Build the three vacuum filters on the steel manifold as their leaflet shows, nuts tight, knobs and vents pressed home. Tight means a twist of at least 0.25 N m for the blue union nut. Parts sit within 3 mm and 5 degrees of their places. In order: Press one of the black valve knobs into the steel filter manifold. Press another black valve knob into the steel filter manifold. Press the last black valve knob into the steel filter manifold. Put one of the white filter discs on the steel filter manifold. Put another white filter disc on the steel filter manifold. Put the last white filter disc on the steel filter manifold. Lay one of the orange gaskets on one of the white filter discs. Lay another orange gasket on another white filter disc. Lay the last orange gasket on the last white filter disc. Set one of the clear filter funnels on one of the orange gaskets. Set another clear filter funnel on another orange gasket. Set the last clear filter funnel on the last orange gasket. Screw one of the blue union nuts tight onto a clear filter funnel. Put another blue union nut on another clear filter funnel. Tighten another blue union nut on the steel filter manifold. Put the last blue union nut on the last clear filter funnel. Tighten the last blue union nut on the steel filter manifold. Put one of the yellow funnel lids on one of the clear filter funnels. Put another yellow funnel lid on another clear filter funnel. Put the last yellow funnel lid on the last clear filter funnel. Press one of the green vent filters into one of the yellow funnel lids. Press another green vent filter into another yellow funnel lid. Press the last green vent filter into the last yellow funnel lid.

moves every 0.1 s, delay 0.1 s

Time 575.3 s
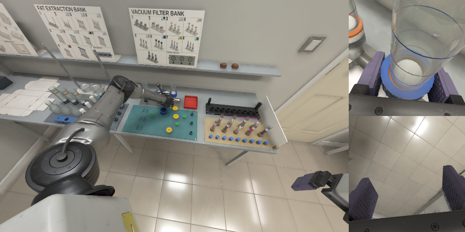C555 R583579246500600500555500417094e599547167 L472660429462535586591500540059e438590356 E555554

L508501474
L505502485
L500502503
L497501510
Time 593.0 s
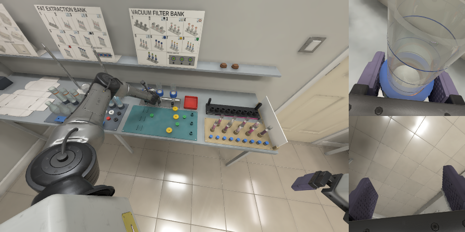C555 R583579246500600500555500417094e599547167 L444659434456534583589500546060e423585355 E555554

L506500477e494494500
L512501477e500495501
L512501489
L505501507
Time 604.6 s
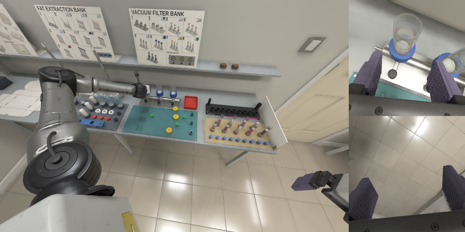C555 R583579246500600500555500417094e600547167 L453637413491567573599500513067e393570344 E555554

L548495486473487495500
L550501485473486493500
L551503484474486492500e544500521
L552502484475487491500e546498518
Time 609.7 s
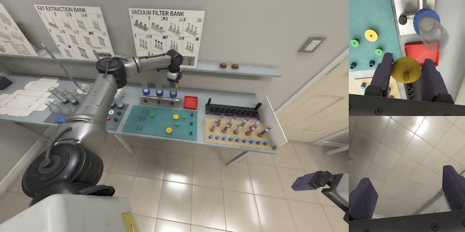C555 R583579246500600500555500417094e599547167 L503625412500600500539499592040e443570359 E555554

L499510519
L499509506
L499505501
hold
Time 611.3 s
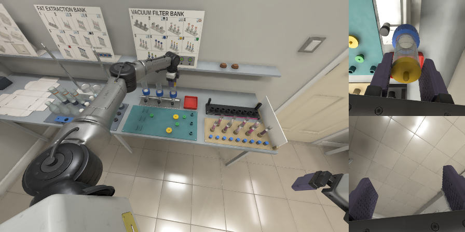C555 R583579246500600500555500417094e599547168 L500635420500600500533500594040e448576358 E555554

hold
hold
L500501500500500500513
hold
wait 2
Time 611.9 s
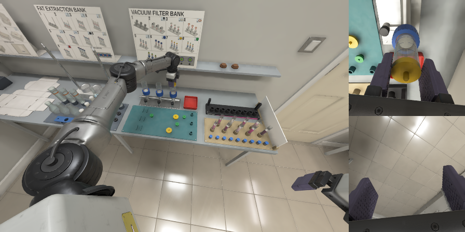C555 R583579246500600500555500417094e599547167 L500636420500600500533500594048e448576358 E555554

hold
hold
L500496500
L500491500
L500482496e492488501
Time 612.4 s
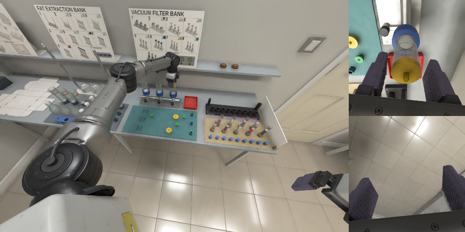C555 R583579246500600500555500417094e599547168 L500635420500600500533500594053e448575359 E555554

L501473488e482483500
L502473475e474484501
L504483460
L506497450
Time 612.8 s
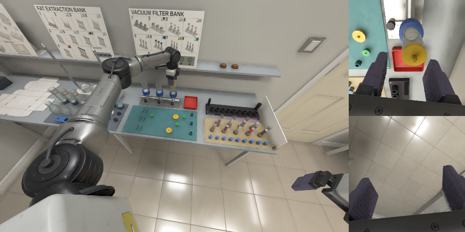C555 R583580246500600500556500417094e599547167 L501625413501600501533499594053e438569359 E555554

L506507448
L506517451
L506526455499499500500
L505536461
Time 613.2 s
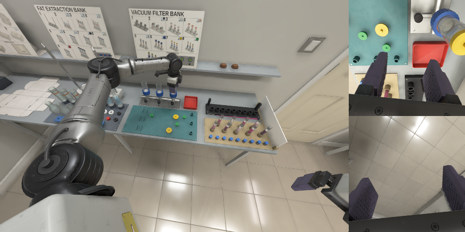C555 R583580246500600500555500417094e599547167 L503629393500600501533499594053e429571358 E555554

L504543469
L502547477e504512500
L502550483e507512500
L502550489e510514500
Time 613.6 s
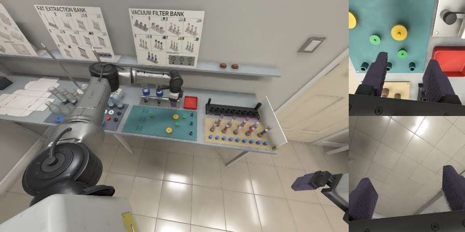C555 R583580246500600500555500417094e599547168 L504647381500600500532500595053e430576358 E555554

L501550493e513517500
L500542497
L500530498
L500516499
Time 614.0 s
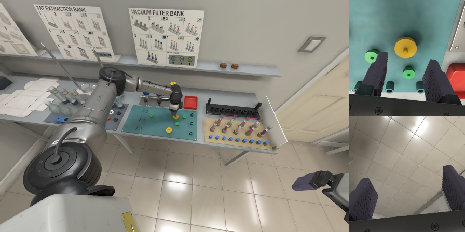C555 R583579246500600500556500417094e599547168 L504666378500600500533500595053e435582358 E555554

L500506500
hold
hold
hold
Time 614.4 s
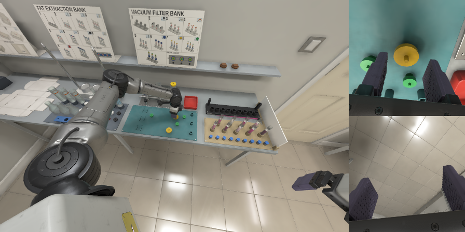C555 R583579246500600500556500417094e599547168 L504668378500600500533500595053e436583357 E555554

L500507500
L500514500
L499518499
L500517500
L500513500
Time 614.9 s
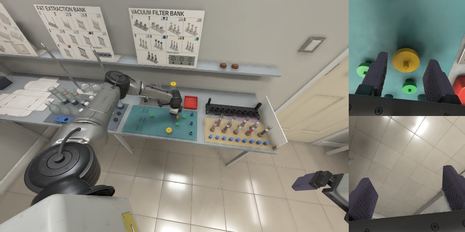C555 R583579246500600500555500417094e599547168 L504674378500600500533500595053e438586357 E555554

L500508500
hold
L500501500
hold
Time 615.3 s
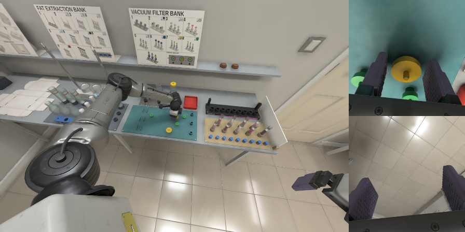C555 R583579246500600500555500417094e599547167 L504677378500600500533500595053e438587357 E555554

hold
L500500500500500500485
hold
hold
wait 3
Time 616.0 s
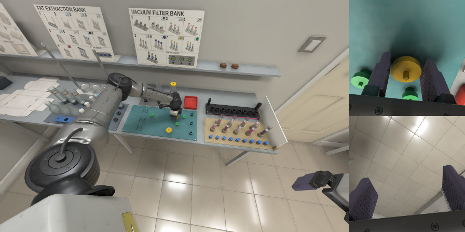C555 R583579246500600500555500417094e599547167 L504677378500600500533500595040e438587357 E555554

L500495500
L500486500500500500497
L500472502
L498457503e486480502
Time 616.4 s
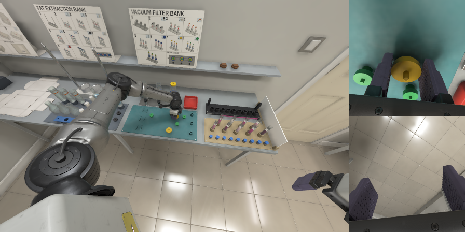C555 R583579246500600500555500417094e599547168 L504673378500600500533500595040e436584357 E555554

L496448505e484476502
L494445509
L491447514
L488448519
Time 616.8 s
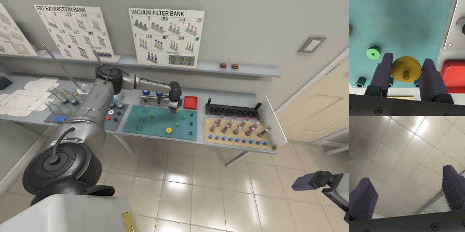C555 R583579246500600500555500417094e599547167 L503652380501600500533500595040e429575358 E555554

L484453525
L480459531
L475467537
L472476542
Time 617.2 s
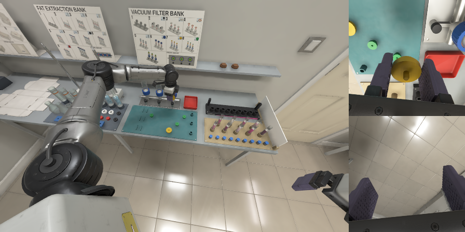C555 R583579246500600500555500417094e599547167 L496633392501600500533500595040e423571357 E555554

L471485545e498493500
L470492546
L471496546
L471500545
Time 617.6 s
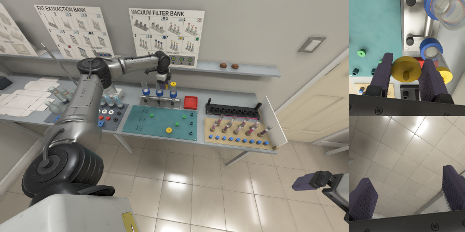C555 R583579246500600500555500417094e599547167 L483627411501600500533500595040e424569357 E555554

L477502536
L487504520
L495504508
hold
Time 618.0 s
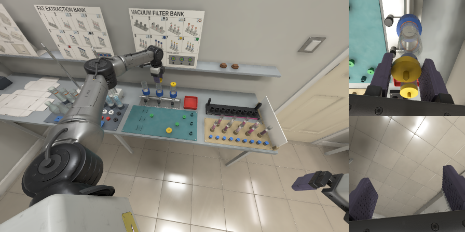C555 R583579246500600500555500417094e599547167 L476628423501600500533500595040e428571358 E555554

hold
hold
L496505502
L493510503
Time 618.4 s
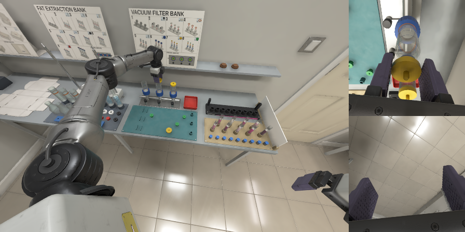C555 R583579246500600500555500417094e599547167 L475628424500600500533500595040e428571358 E555554

L494511503
L498509501
L500508500
L500507500
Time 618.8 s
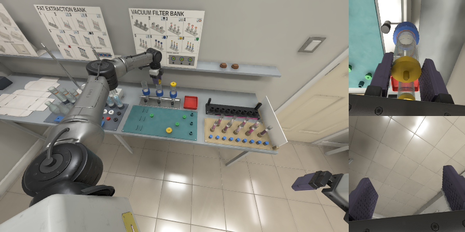C555 R583579246500600500555500417094e599547167 L473633424500600500533500595040e428573358 E555554

L500506500
L500506500
hold
hold
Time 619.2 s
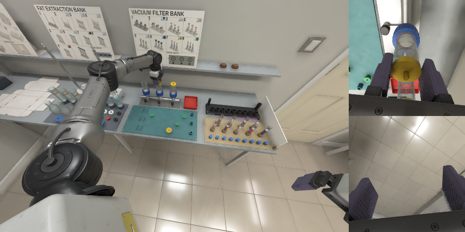C555 R583579246500600500555500417094e599547168 L473635424500600500533500595040e429573358 E555554

hold
L500501500500500500513
hold
hold
hold
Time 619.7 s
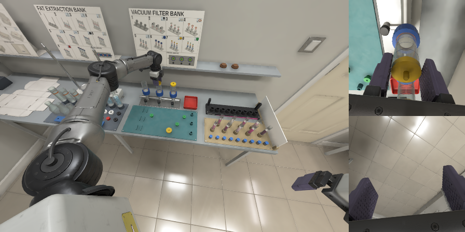C555 R583579246500600500555500417094e599547167 L473635424500600500533500595051e429573358 E555554

hold
hold
L500496500
L500490500
L502482494
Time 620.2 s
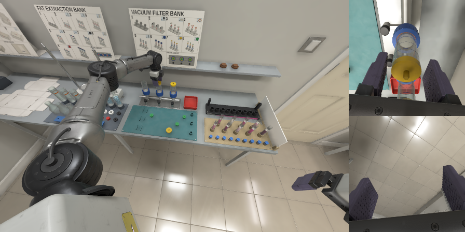C555 R583579246500600500555500417094e599547168 L473634424500600500533500595053e428573358 E555554

L505475483
L508475468
L511484455
L513493447
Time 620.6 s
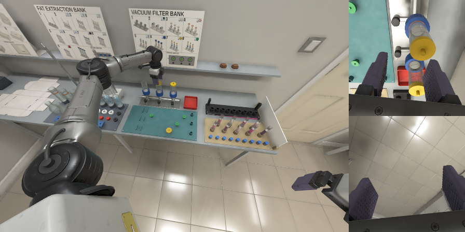C555 R583579246500600500556500417094e599547167 L476625412500600501533499595053e418570356 E555554

L515499445
L515501445
L515504445
L514507444
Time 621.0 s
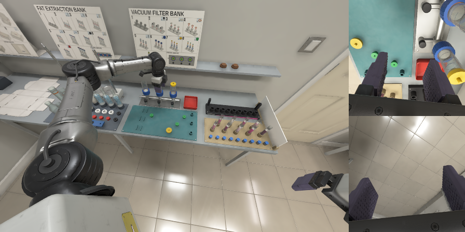C555 R583579246500600500555500417094e599547167 L482625390500600501533499595053e409569353 E555554

L514512445e494499498
L514517447e500500501
L514523450e504502502
L512531453
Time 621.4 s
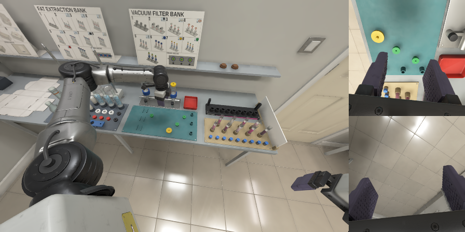C555 R583580246500600500555500417094e599547167 L487631368500600501532499595053e408570352 E555554

L510537459500501501500
L508544466
L508548473
L505551480
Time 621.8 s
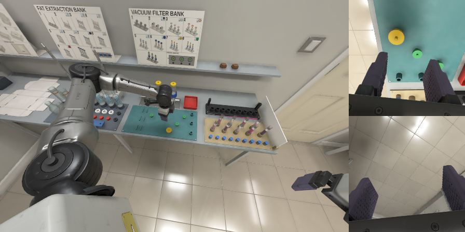C555 R583579246500600500555500417094e599547168 L491649353499600501533499594053e415574354 E555554

L503551488e519513505
L501544494
L501531497
L500517499
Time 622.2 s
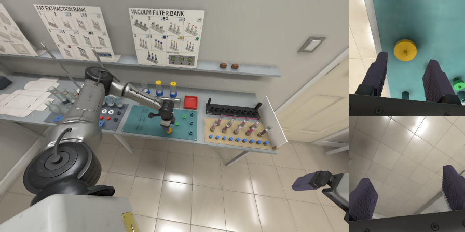C555 R583579246500600500555500417094e599547168 L492667349499600501533500594053e422579356 E555554

L500507500
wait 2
L500499500
hold
L500501500
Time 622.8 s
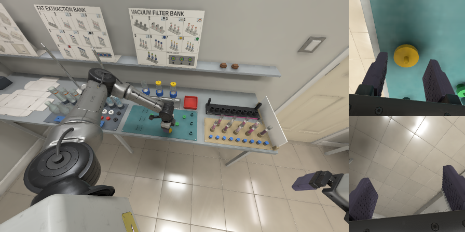C555 R583579246500600500556500417094e599547168 L492669349499600501533500594053e422580356 E555554

L500507500499500499500
L500513500499499499500
L500517500
L500517500
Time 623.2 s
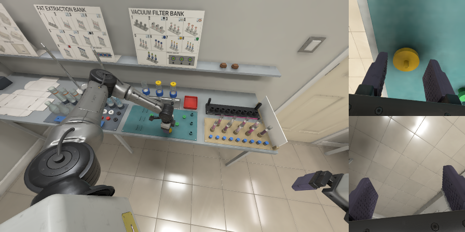C555 R583579246500600500555500417094e599547167 L492672349500600500532500595053e423581356 E555554

L500513500
L500508500
hold
hold
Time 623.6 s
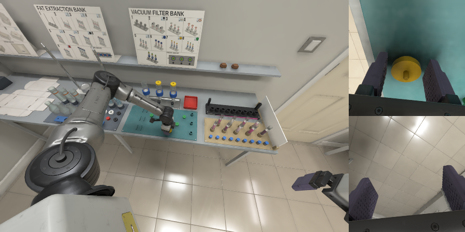C555 R583579246500600500555500417094e599547167 L492677349500600500532500595053e425584356 E555554

hold
L500500500500500500485
hold
hold
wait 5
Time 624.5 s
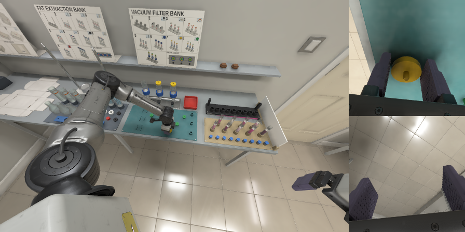C555 R583579246500600500555500417094e599547167 L492677349500600500532500595040e425584356 E555554

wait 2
L500495500500500500497
L500486500
L499472502
L498458504
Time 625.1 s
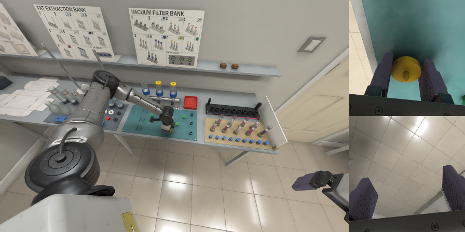C555 R583579246500600500555500417094e599547168 L492673349500600500533500595040e423581356 E555554

L495450507
L493447511
L490449516
L487451522
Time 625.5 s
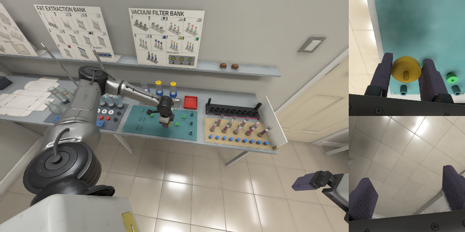C555 R583579246500600500555500417094e599547167 L489652353500600500532500595040e412574354 E555554

L483456529
L480462535
L478469539
L476476542
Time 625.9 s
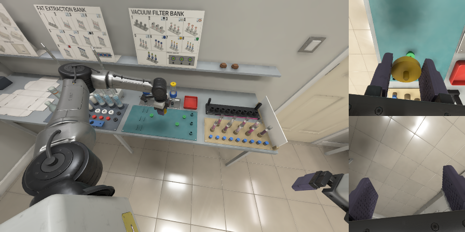C555 R583579246500600500555500417094e599547167 L482635365500600500532500595040e403570350 E555554

L474483545
L473488547
L472492548
L472496548
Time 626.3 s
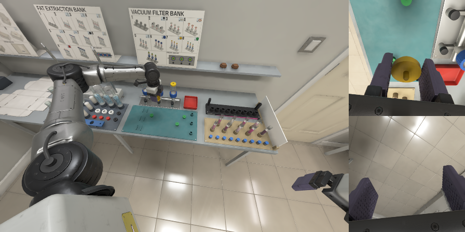C555 R583579246500600500555500417094e599547167 L473628382500600499532500595040e400569348 E555554

L472499548
L473500548
L473501549
L473501549e516499509
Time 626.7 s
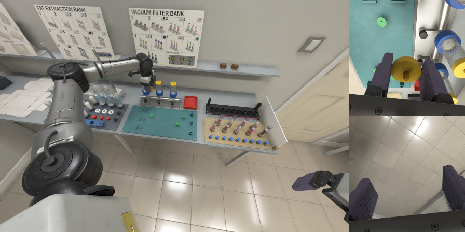C555 R583579246500600500555500417094e599547168 L462627402501600499533501595040e401569349 E555554

L473501548e521499510
L474500546e525499512
L479502536
L489503521
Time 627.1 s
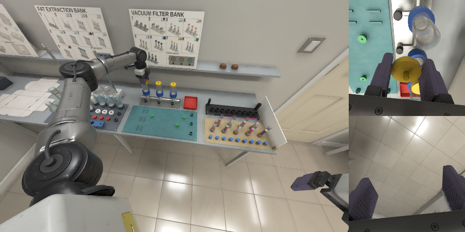C555 R583580246500600500555500417094e599547167 L449628424501600499532501595040e412570354 E555554

L497504508
L500503502
hold
hold
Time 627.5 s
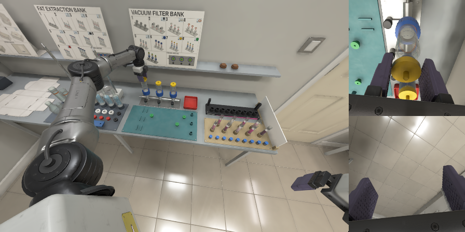C555 R583580246500600500555500417094e599547167 L448629428500600500532500595040e414570354 E555554

hold
L497504501
L493508502
L494510502
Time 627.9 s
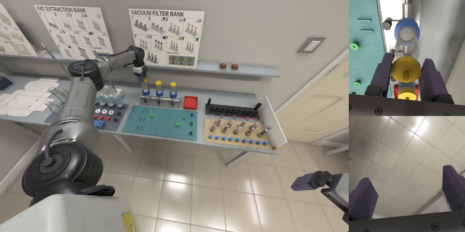C555 R583580246500600500555500417094e599547167 L446631428500600500532500595040e414571354 E555554

L498509501
L500508500
L500507500
L499507500
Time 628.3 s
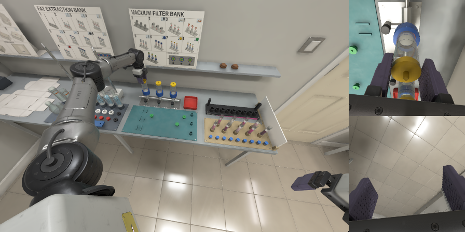C555 R583580246500600500555500417094e599547167 L446634428500600500532500595040e415572355 E555554

L500506500
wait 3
L500500500500500500510
hold
hold
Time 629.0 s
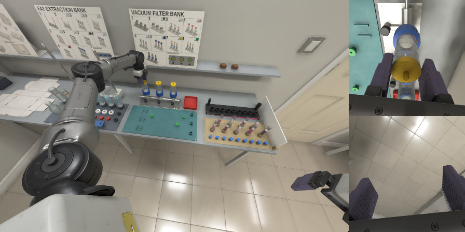C555 R583580246500600500555500417094e599547167 L446636428500600500532500595040e415572355 E555554

hold
hold
hold
L500497500
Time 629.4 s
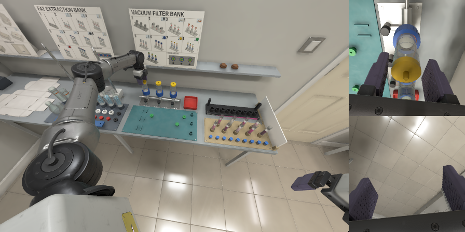C555 R583580246500600500555500417094e599547167 L446636428500600500532500595050e415572355 E555554

L500492500
L502483495
L505473487
L509473473
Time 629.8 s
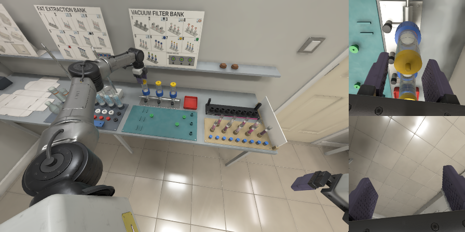C555 R583580246500600500555500417094e599547167 L447629426500600500533500595050e411570353 E555554

L513483459
L517496449
L518505447
L518513448
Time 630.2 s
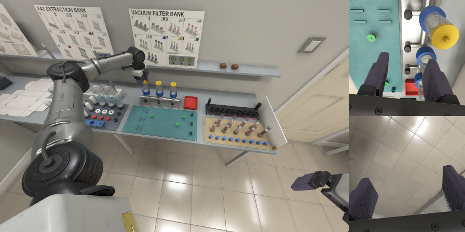C555 R583580246500600500555500417094e600547168 L452625410500600500532500595050e400569349 E555554

L517520451
L515530455
L513539461
L510545470
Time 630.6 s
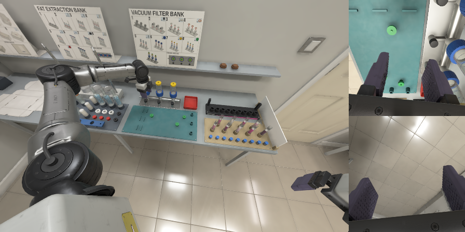C555 R583580246500600500555500417094e599547167 L459637388500600500532500595050e393569345 E555554

L508550477
L506552484500501500500
L504552490
L502544495
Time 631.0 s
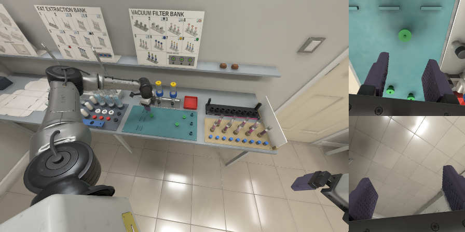C555 R583580246500600500555500417094e599547168 L461658381500600500533500594050e398572348 E555554

L500531498
L500517500
L500507500
hold
